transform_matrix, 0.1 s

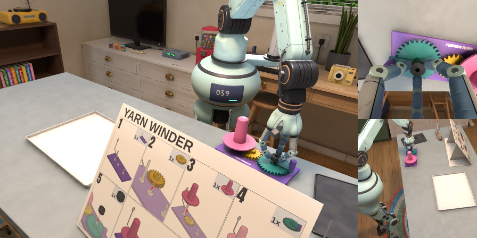R 528 131 57, 1 0 -100, -86 -51 -1, 26, tips 0 -20 147, 19 11 146, -18 10 147. Base. Camera 1210 -110 515, -88 -8 -47, -11 99 4
matrix: 0.507 -0.862 0.008 0.528 -0.862 -0.507 0.002 0.131 0.002 -0.008 -1.000 0.057; gripper: 0.026; thumb: 0.000 -0.020 0.147; index: 0.019 0.011 0.146; middle: -0.018 0.010 0.147
base: 0.000 0.000 0.000

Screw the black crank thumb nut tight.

matrix: 0.650 -0.760 0.007 0.528 -0.760 -0.650 0.003 0.131 0.002 -0.008 -1.000 0.060; gripper: 0.031; thumb: 0.000 -0.023 0.147; index: 0.022 0.012 0.147; middle: -0.020 0.012 0.147
